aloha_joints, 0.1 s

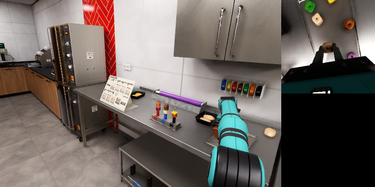R joints -30 -12 107 -10 68 -152, 541 242 71, 34 2 -94, 7 -100 0, 29. Base. Camera -396 -180 602, 52 80 -31, 84 -55 1
[-0.530, -0.215, 1.865, -0.167, 1.185, -2.645, 0.27, 0.000, 0.000, 0.000]

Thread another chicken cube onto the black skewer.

[-0.680, -0.196, 1.768, -0.194, 1.279, -2.529, 0.22, 0.000, 0.000, 0.000]
